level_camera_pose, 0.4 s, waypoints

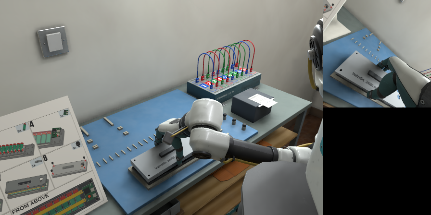R 15 530 632, -4 99 12, -64 -11 76, 81, tips 15 0 125, 20 97 127, 4 96 125, -12 96 122, -28 102 103. Base. Camera 595, -1 51 86, 100 1 0
R504633408496599512436489576081t500500500i500500500m500500500r500500500l500500500 B500500500

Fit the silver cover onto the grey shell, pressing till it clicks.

R505634409493599509437489577067t498521500i501493501m500490500r500495501l500501500
